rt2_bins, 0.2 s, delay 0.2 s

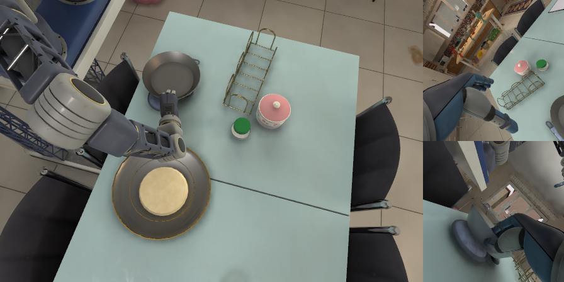R 540 -85 44, -21 61 -76, -25 72 65, 0, tips 12 35 104, 17 46 105, 3 45 105, -10 46 101. L 621 84 394, 0 0 -100, -100 0 0, 81, tips 13 10 103, 18 -89 104, 3 -89 105, -11 -90 102. Camera 762 -481 807, -5 36 -93, 97 25 5

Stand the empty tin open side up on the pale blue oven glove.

0 128 128 128 128 128 128 226 128 122 128 128 133 128 128 133 128 128 132 128 128 128 128 128 128 128 0 128 128 128 128 128 128 128 128 128 128 128 128
